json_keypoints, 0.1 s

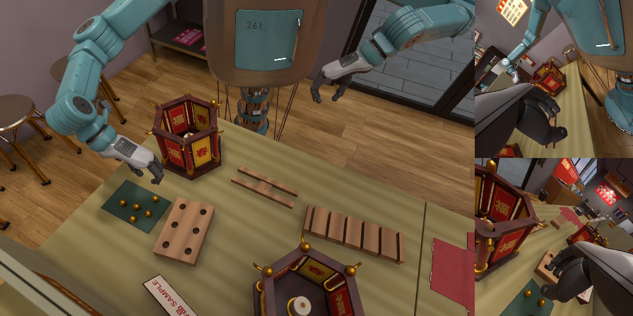R 526 -347 932, -1 1 -100, 37 93 0, 28, tips 15 25 125, 24 69 125, 6 69 125. L 360 141 1033, 0 0 -100, 2 100 0, 30, tips 15 -25 125, 24 -69 125, 7 -69 125. Base. Camera 907 -156 1500, -60 6 -80, 7 100 3
{"right": {"points": [527.3, -347.9, 1051.6, 517.0, -369.3, 931.5, 535.1, -324.6, 931.7], "thumb": [15.0, 25.4, 124.7], "index": [23.9, 68.5, 125.2], "middle": [6.1, 68.7, 125.3]}, "left": {"points": [359.4, 140.6, 1153.2, 360.2, 165.7, 1033.2, 359.2, 115.9, 1033.1], "thumb": [14.9, -24.6, 124.6], "index": [24.0, -69.4, 125.4], "middle": [7.0, -69.3, 125.5]}, "base": [0.0, 0.0, 0.000]}

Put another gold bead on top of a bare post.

{"right": {"points": [531.5, -350.6, 1010.9, 521.7, -372.8, 890.9, 539.8, -327.8, 890.9], "thumb": [14.8, 24.9, 124.9], "index": [23.9, 68.4, 125.2], "middle": [6.0, 69.2, 125.2]}, "left": {"points": [359.6, 140.5, 1153.3, 360.3, 165.8, 1033.3, 359.3, 115.6, 1033.2], "thumb": [15.1, -24.5, 124.6], "index": [23.9, -70.1, 125.3], "middle": [6.9, -70.0, 125.5]}}
